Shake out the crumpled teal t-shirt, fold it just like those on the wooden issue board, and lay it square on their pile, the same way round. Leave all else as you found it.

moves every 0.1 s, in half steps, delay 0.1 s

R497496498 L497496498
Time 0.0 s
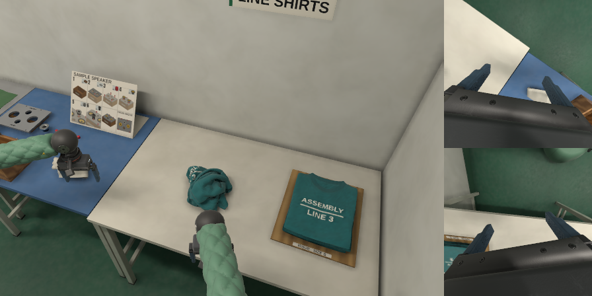C546 R491761375500600500400500501110e504667254 L361758458500600500400500501110e240719423

R498496499 B502499499
B505495496
B511491492
L503500499 B517486488
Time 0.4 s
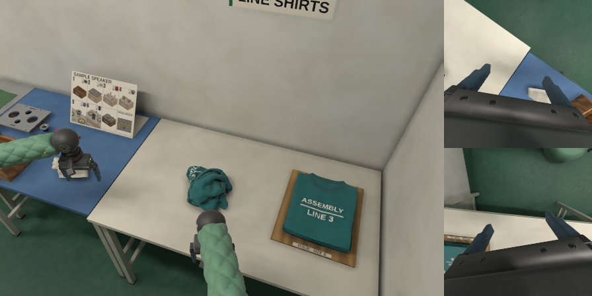C546 R492761375500600500400500502110e504667255 L363758459500600500400500501110e242719424

B522481483
B527477480
B532473476
B535470473
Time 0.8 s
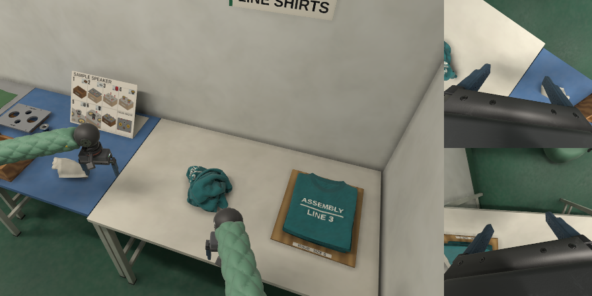C546 R506761377500600500400500507110e511668256 L381758468500600500400500506110e257720437

B537468472
B540465470
B542464468
B543463467
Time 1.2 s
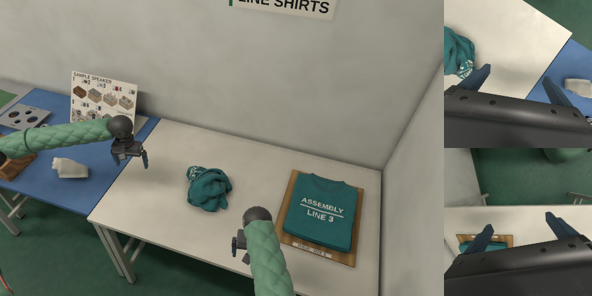C546 R528761377500600500401500515110e522668256 L411758479500600500401500515110e283719458

B542463468
B542463468
B540466470
B538468471
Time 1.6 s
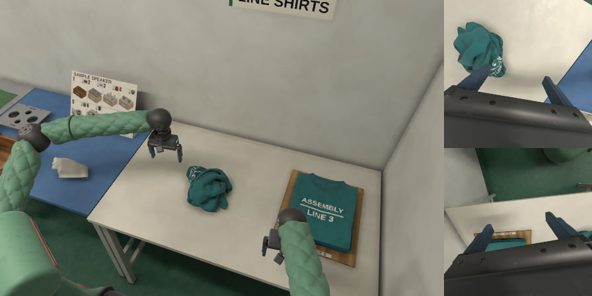C546 R553761376500600500403500524110e535668256 L446758488500600500403500524110e316719479

B534470474
B531473476
B527477480
B522481483
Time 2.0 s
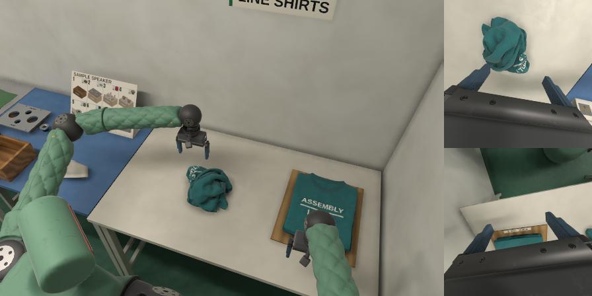C546 R571761373500600500405500531110e546667255 L473758493500600500405500531110e344719494

B516486488
B511491492
B506496496
hold
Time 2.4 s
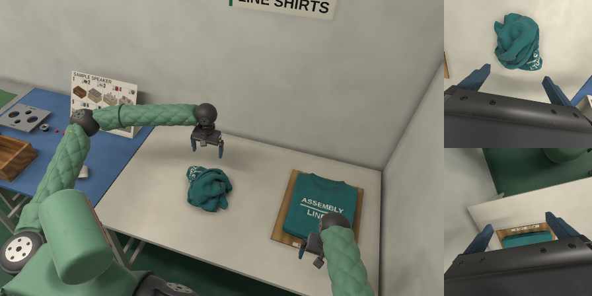C546 R580761372500600500406500534110e551667254 L485758494500600500406500534110e359719501

hold
hold
hold
hold
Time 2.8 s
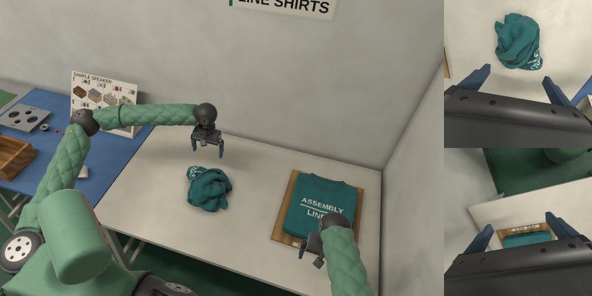C546 R580761372500600500406500534110e551667254 L485758494500600500406500534110e360719501

hold
hold
hold
R497496498
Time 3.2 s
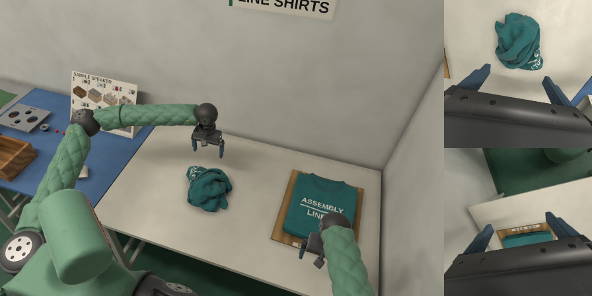C546 R580761372500600500406500534110e552667254 L485758494500600500406500534110e360719501

hold
L489502510500500500492
L469514534
L450524560500500500484
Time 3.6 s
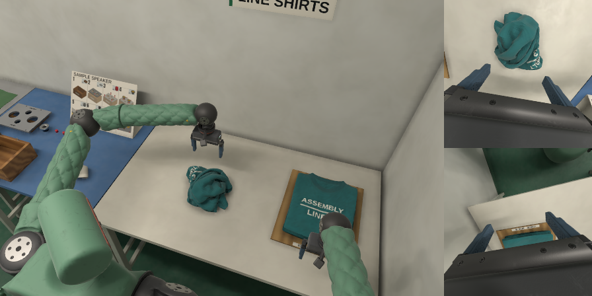C546 R580761372500600500406500534110e552667254 L484759496500600500406500534110e359720501

L440530571
L440530571500500500492
L443530568
L444528569501500498492
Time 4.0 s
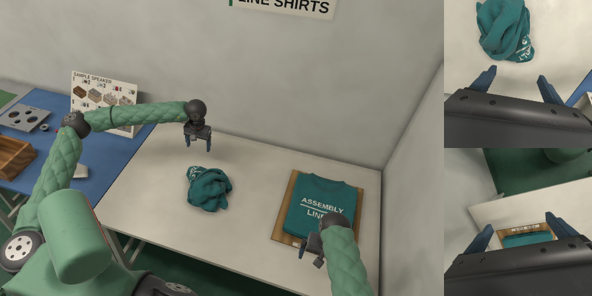C546 R580761372500600500406500534110e552667254 L472765511500600500406500534086e349724502

L444528569
L443528568500502500492
L443528568
L450524560
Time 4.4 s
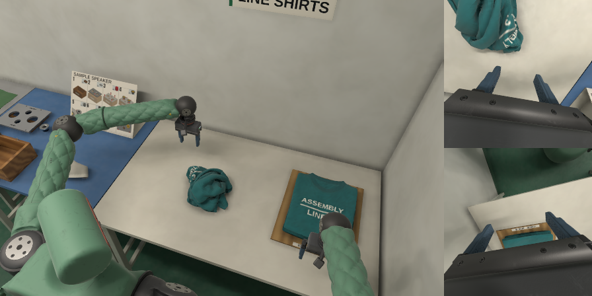C546 R580761372500600500406500534110e552668254 L461772525500600499406500535070e338729502

L471512534
hold
L499496497
hold
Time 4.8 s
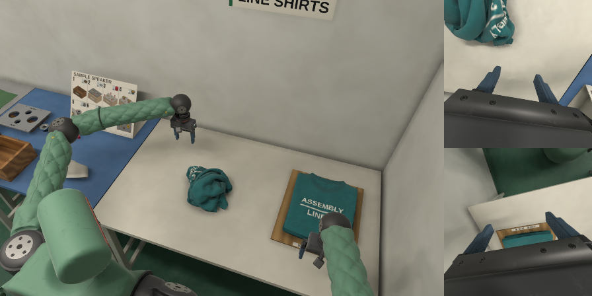C546 R580761372500600500406500534110e552668254 L457774531500600500406500535070e334731502

hold
hold
L494496498e509496501
L494494498
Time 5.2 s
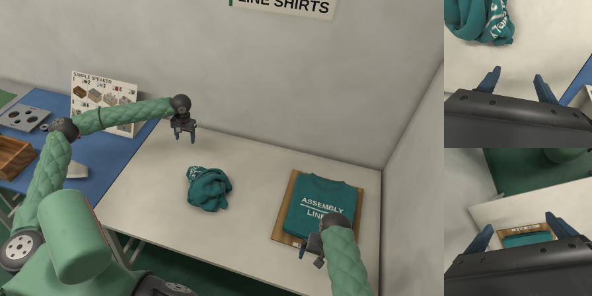C546 R580761372500600500406500534110e552668254 L457774531500600500406500535070e334731502

hold
hold
hold
L506498490500484500497
L515498484500470500495
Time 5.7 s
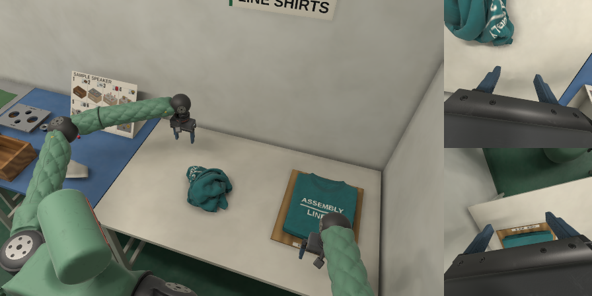C546 R580761372500600500406500534110e552668254 L456774531500600500406500535070e333730502

L522500481501464498500
L521500482501462498500
L519500481500462500500
L516500482500464500496
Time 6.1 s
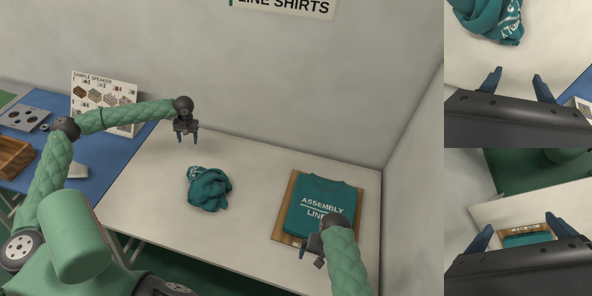C546 R580761372500600500406500534110e552668254 L460774528500600500401500512065e336730502

L515502484500464500500
L514504485500464500500
L516506486500462500500
L516506486501464498495
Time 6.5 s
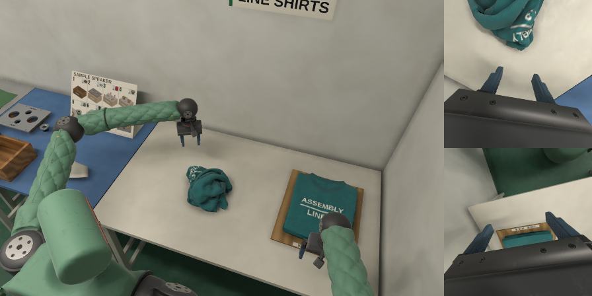C546 R580761372500600500406500534110e552667254 L464775525500600500401500485061e340730503

L514506485501464498500
L511506486500464500500
L510508488500464500500
L511510490500464500496e519500500
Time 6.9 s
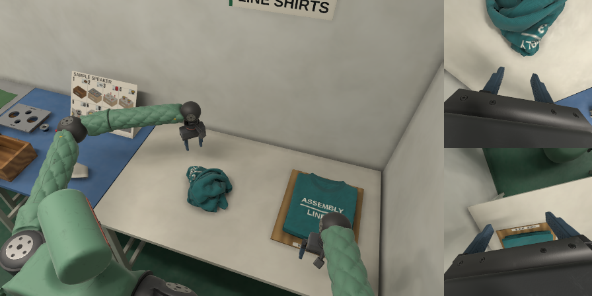C546 R580761372500600500406500534110e552667254 L468777522500600500409500459056e343731503

L509512489501462498500
L508512491501462498497
L508514491500464500500
L508516491500464500500
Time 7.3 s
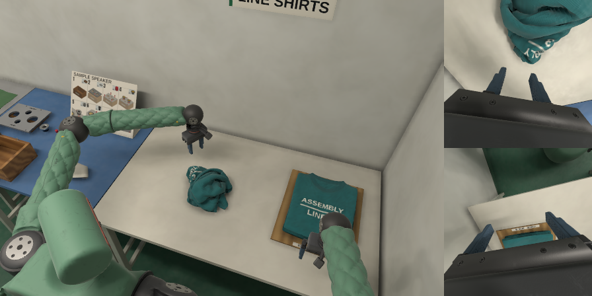C546 R580761372500600500406500534110e551668254 L470780520500600501423501436049e344731503

L505516492500464500500
L504516493500462500496
L503518495500462500500
L503520495501464498497
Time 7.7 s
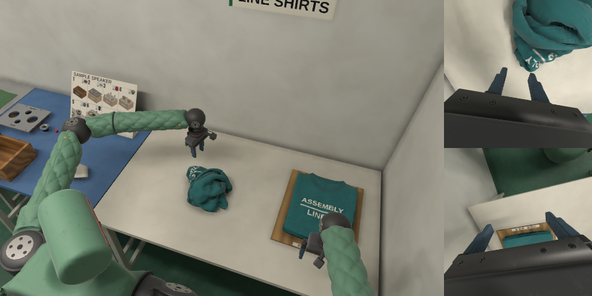C546 R580761372500600500406500534110e551668254 L472784519500600500443500418045e346732503

L500522496501464498500
L500524496500464500500
L499526497500464500500
L499532497500466500500
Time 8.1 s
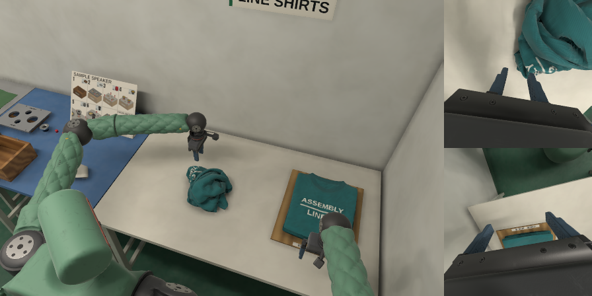C546 R580761372500600500406500534110e551668254 L473789518500600501466500406042e347735503

L498558499501476498500
L497578501501490498497
L497558501500500500497
L496522500500500500497
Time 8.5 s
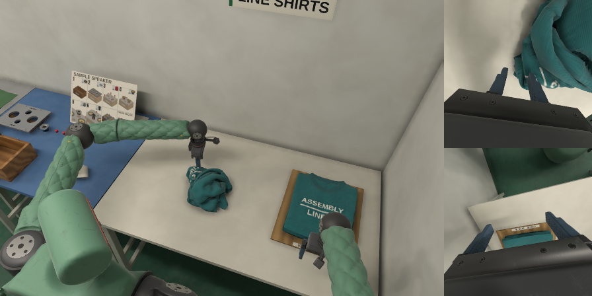C546 R580761372500600500406500534110e551668254 L473801518500600501483501402042e347741503

hold
L498496496
hold
hold
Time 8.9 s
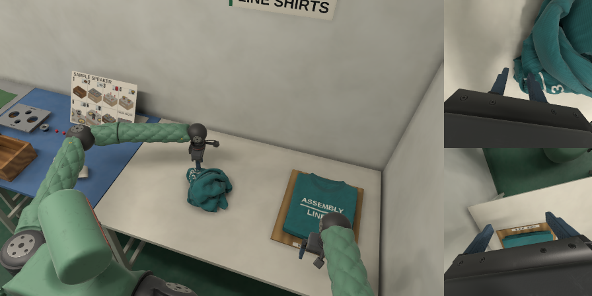C546 R580761372500600500406500534110e551668254 L473804518500600501483501402039e347742503

hold
L498500499
L498504499
L498508499
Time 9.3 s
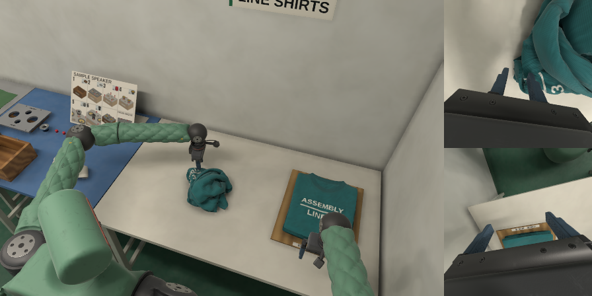C546 R580761372500600500406500534110e551668254 L473804518500600501483501402039e347742503

L496508500
L496508500
L498510499
L498510499
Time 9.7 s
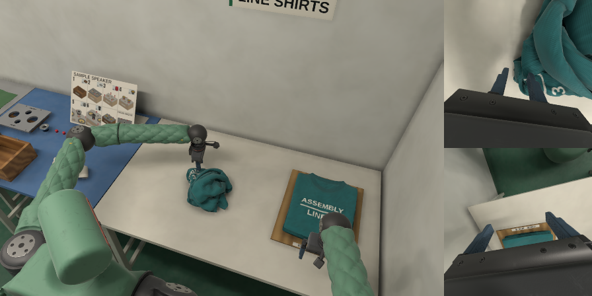C546 R580761372500600500406500534110e551668254 L473806518500600501483501402039e347744503

L498510499
L498508499
L498508499
L496508500
